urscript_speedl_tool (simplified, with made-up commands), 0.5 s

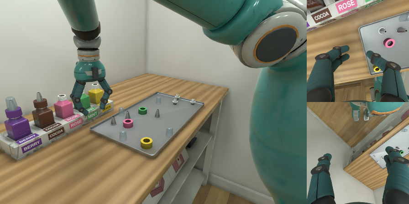R 415 8 702, 0 100 0, -95 0 -31, 126, tips 0 -75 146, 12 74 147, -12 74 147. L -179 253 543, -1 100 0, 78 1 63, 41, tips 0 30 145, 12 -28 147, -12 -29 147. Base. Camera 1170, 1 39 92, 100 -3 0

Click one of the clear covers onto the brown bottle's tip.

right: speedl(in_tool([0.000, 0.000, 0.000, 0.00, 0.00, 0.00]), a=5)
right: rq_move(0)
right: set_thumb([0.000, 0.000, 0.000])
right: set_index([0.000, 0.000, 0.000])
right: set_middle([0.000, 0.000, 0.000])
left: speedl(in_tool([-0.060, 0.062, 0.055, -0.01, 0.00, -0.70]), a=5)
left: rq_move(172)
left: set_thumb([0.000, 0.000, 0.000])
left: set_index([0.000, 0.000, 0.000])
left: set_middle([0.000, 0.000, 0.000])
set_base([0.000, 0.000, 0.000])
